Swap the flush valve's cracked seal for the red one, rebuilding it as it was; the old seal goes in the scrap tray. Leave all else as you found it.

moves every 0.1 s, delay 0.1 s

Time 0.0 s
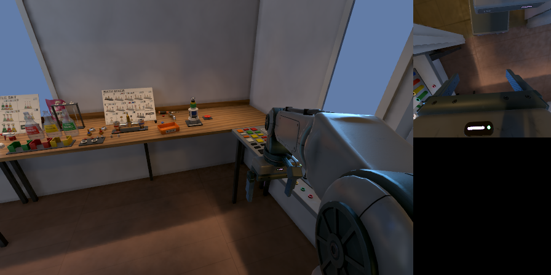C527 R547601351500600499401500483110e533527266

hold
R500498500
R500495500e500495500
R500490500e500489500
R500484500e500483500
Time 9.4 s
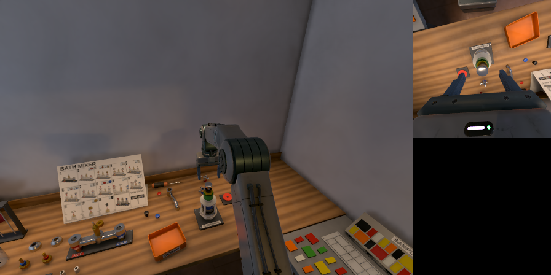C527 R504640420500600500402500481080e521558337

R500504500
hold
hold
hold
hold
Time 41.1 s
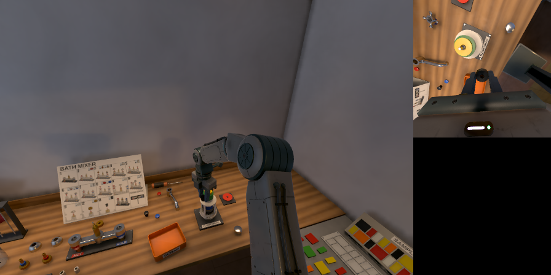C527 R497661402500600500554500416028e530556336

R494535482499553500500
R495536485500553500500
R496536486500553500500
R497537488500552500500
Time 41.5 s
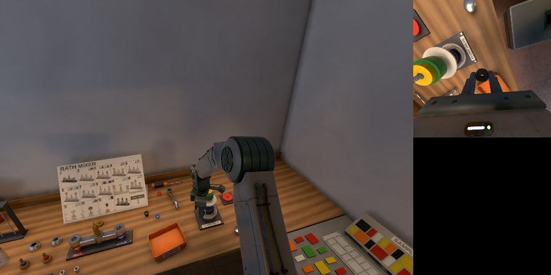C527 R495677395500600500468500405028e521558337

R497538490500552500500
R497540491500553500500
R497542493500550500500e471521509
R498545495500540500500
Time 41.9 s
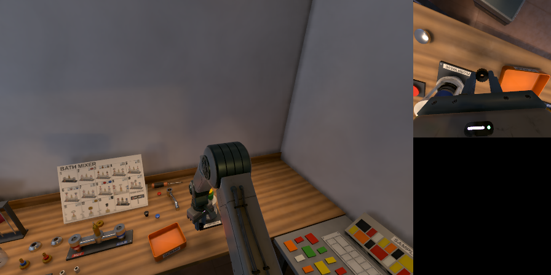C527 R494692392500600500416500446028e509565340

R499544497500527500500
R500535498500514501500
R500524500
R500514500
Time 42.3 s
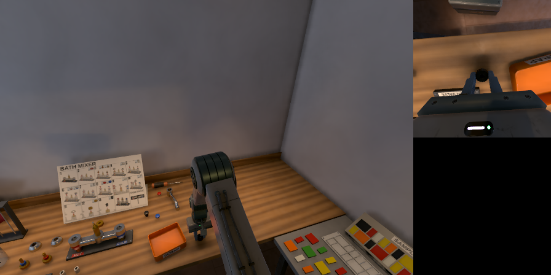C527 R494708391500600500405500470028e505575345

R500508500
R500504500
hold
hold
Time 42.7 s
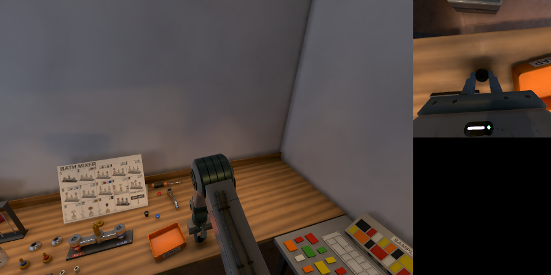C527 R494709391500600500405500470028e504576346

R500502500
R500501500500500500520
hold
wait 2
R500499500
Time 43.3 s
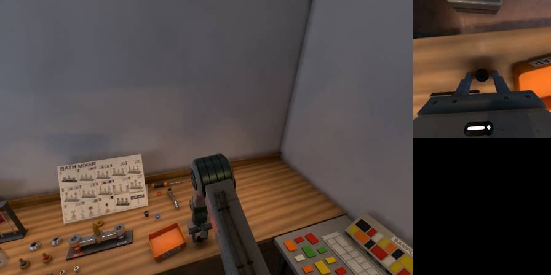C527 R494709391500600500405500470048e504576346

R500490500
R501478500500500500530
R501463502
R501452504
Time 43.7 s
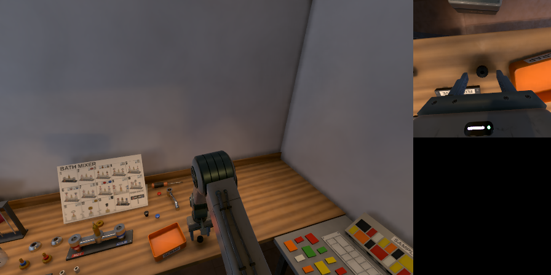C527 R494699391500600500405500470078e506569342

R503447508500501500500
R505448512500502500500
R506450518499502500500
R507452523499502500500
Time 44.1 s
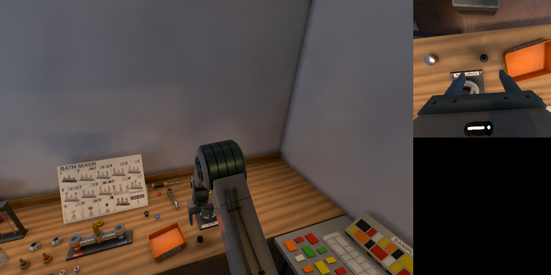C527 R496674398500600500404500472078e510558334

R509456529500503500500
R511462535500504500500
R513474541500505500500
R513488543500505500500
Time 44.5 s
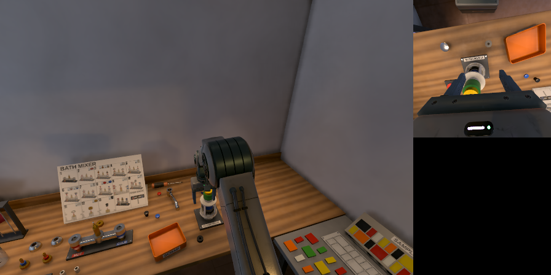C527 R500660411500600500403500477078e513559336

R511507536
R508522525500502500500
R504526513
R501522505
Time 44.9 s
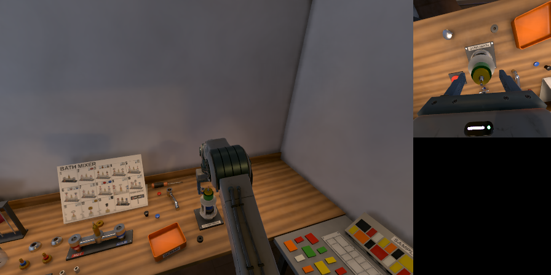C527 R503666422500600499402500481078e514569344

R500515500
R500509500
hold
hold
